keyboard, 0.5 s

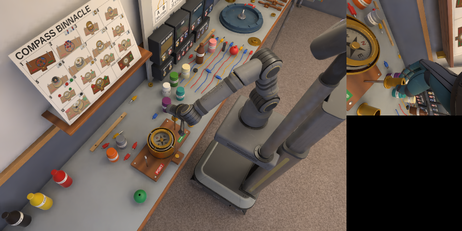R 22 891 573, 21 91 37, -84 -3 55, 14, tips 12 26 104, 20 53 105, 5 52 105. Base. Camera 1069, 1 85 53, 100 -1 0

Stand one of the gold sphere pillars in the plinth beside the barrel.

> f61 x13
